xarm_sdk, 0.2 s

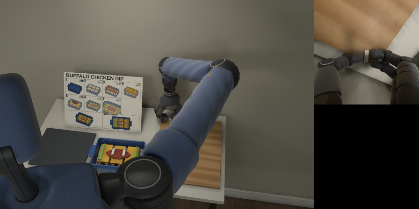R 843 -559 23, 0 0 -100, 3 100 0, 19, tips 0 -21 159, 15 21 160, -15 21 160. Camera -334 -163 1332, 69 -19 -70, -28 -96 -2
arm.set_servo_cartesian([843.0, -558.5, 22.9, -180.0, -0.2, 178.5])
arm.set_gripper_position(106)
arm.move_thumb(0.0, -20.9, 158.7)
arm.move_index(15.2, 20.8, 160.0)
arm.move_middle(-15.2, 20.7, 160.0)

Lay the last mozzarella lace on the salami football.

arm.set_servo_cartesian([843.2, -557.9, 15.2, -180.0, -0.1, 178.5])
arm.set_gripper_position(57)
arm.move_thumb(0.0, -15.7, 158.7)
arm.move_index(15.2, 15.9, 160.0)
arm.move_middle(-15.2, 15.6, 160.0)
